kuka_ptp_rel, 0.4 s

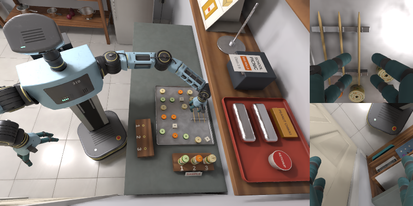R joints 143 70 -116 139 -61 93 133, 302 -218 273, 0 0 -100, -39 92 0, 112, tips 19 -66 131, 19 66 131, -19 66 131, -19 -66 131. L joints 85 75 -102 51 -80 77 -144, 428 641 75, 0 -1 -100, -49 -87 1, 28, tips 19 22 131, 19 -22 131, -19 -22 131, -19 22 131. Torso joints 738. Base. Camera 671 76 1027, -38 31 -87, 52 85 8

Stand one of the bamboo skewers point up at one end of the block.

R: PTP_REL {A1 -0.05, A2 -0.13, A3 -0.01, A4 -0.11, A5 0.01, A6 -0.05, A7 -0.02}
L: PTP_REL {A1 -2.93, A2 -1.93, A3 -0.48, A4 -2.37, A5 1.79, A6 -2.66, A7 -0.92}
L: GRIP(23.7)
L: SET_thumb({thumb_x 0.0, thumb_y -3.2, thumb_z -1.0})
L: SET_index({index_x 0.0, index_y 5.3, index_z -1.1})
L: SET_middle({middle_x 0.0, middle_y 5.3, middle_z -1.1})
L: SET_ring({ring_x 0.0, ring_y -3.8, ring_z -1.2})
